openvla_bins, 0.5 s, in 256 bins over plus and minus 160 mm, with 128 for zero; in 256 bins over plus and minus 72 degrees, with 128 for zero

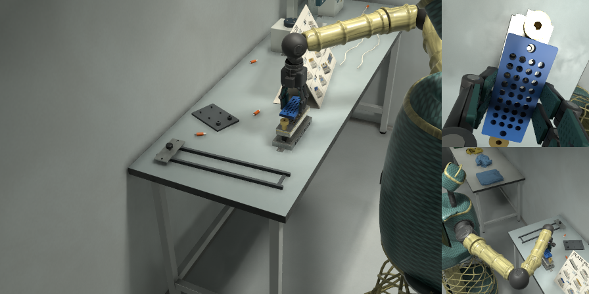R 262 -154 1927, 7 81 58, 88 23 -42, 55. Base. Camera 1140, -5 -81 -58

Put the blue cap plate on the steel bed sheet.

128 134 132 128 128 128 107 128 128 128
